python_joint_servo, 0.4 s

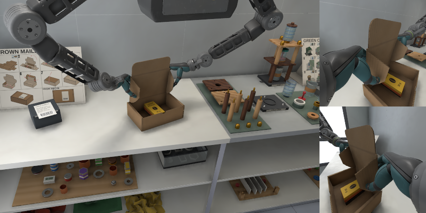R joints 13 55 -86 110 33 6 28, 179 -35 150, -25 60 -76, 71 65 27, 50, tips 15 15 124, 21 80 126, 4 79 126, -12 79 122. L joints -28 65 -54 113 48 21 10, 147 147 150, -3 -64 -77, -89 36 -26, 51, tips 16 -14 124, 21 -80 125, 4 -79 125, -12 -80 122. Torso joints 610. Base. Camera -872 456 762, 77 -33 -55, -37 -93 5
right.servo_j([0.219, 0.956, -1.495, 1.917, 0.579, 0.112, 0.485])
right.gripper.move(0.050)
right.move_thumb(0.015, 0.015, 0.124)
right.move_index(0.021, 0.080, 0.126)
right.move_middle(0.004, 0.079, 0.126)
right.move_ring(-0.012, 0.079, 0.122)
left.servo_j([-0.484, 1.131, -0.934, 1.969, 0.833, 0.370, 0.175])
left.gripper.move(0.051)
left.move_thumb(0.016, -0.014, 0.124)
left.move_index(0.021, -0.080, 0.125)
left.move_middle(0.004, -0.079, 0.125)
left.move_ring(-0.012, -0.080, 0.122)
torso.move(0.610)
base.move(0.000, 0.000, 0.000)

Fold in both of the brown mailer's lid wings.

right.servo_j([0.212, 0.910, -1.564, 1.766, 0.452, 0.398, 0.406])
right.gripper.move(0.048)
right.move_thumb(0.016, 0.015, 0.124)
right.move_index(0.021, 0.079, 0.125)
left.servo_j([-0.405, 1.060, -1.061, 1.795, 0.589, 0.623, 0.203])
left.gripper.move(0.049)
left.move_thumb(0.016, -0.016, 0.123)
left.move_index(0.020, -0.079, 0.125)
